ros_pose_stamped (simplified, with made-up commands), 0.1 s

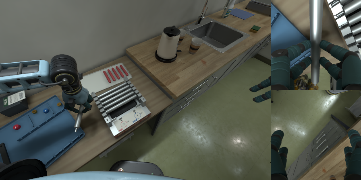R 328 -387 1071, 0 0 -100, 21 98 0, 112, tips 19 -66 131, 19 66 131, -19 66 131, -19 -66 131. L 344 257 893, -1 15 -99, 11 -98 -15, 11, tips 19 13 130, 19 -14 131, -19 -15 130, -19 13 130. Base. Camera 125 6 1347, 58 5 -81, 8 -100 0
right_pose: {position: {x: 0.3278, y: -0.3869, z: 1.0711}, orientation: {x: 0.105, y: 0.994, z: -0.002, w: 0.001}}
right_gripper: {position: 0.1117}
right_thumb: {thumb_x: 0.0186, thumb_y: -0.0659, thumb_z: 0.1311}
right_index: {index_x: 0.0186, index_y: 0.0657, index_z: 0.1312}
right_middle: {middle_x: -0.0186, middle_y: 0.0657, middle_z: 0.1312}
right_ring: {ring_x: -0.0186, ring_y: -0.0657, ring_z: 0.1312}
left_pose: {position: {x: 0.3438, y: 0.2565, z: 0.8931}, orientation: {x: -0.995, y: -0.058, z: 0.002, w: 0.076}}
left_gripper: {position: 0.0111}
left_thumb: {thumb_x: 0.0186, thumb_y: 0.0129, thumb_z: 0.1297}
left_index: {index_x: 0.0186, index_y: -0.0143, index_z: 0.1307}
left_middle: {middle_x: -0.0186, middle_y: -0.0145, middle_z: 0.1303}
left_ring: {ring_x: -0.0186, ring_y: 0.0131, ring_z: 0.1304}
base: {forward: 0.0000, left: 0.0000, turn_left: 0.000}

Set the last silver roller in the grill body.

right_pose: {position: {x: 0.3275, y: -0.3872, z: 1.0711}, orientation: {x: 0.105, y: 0.994, z: -0.001, w: 0.001}}
left_pose: {position: {x: 0.3571, y: 0.2026, z: 0.9048}, orientation: {x: -0.980, y: 0.107, z: -0.019, w: 0.168}}
left_gripper: {position: 0.0000}
left_thumb: {thumb_x: 0.0186, thumb_y: -0.0157, thumb_z: 0.1122}
left_index: {index_x: 0.0186, index_y: 0.0288, index_z: 0.0978}
left_middle: {middle_x: -0.0186, middle_y: 0.0267, middle_z: 0.0987}
left_ring: {ring_x: -0.0186, ring_y: -0.0286, ring_z: 0.0977}
base: {forward: -0.0002, left: 0.0000, turn_left: 0.000}
